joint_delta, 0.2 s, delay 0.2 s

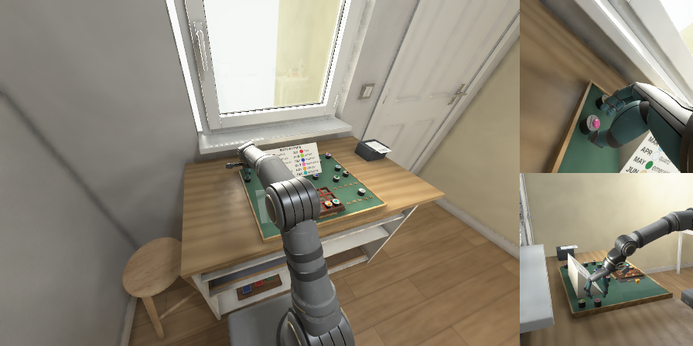R joints -5 30 -2 79 -17 35 28, 635 13 62, 3 -1 -100, 97 -24 3, 37, tips 12 15 104, 18 64 105, 3 64 105. Torso joints 385. Base. Camera 22 135 569, 75 -22 -63, -28 -96 0

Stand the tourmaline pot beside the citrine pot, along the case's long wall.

R498508496512496481506499t500500500i499500499m500500500 B500500500
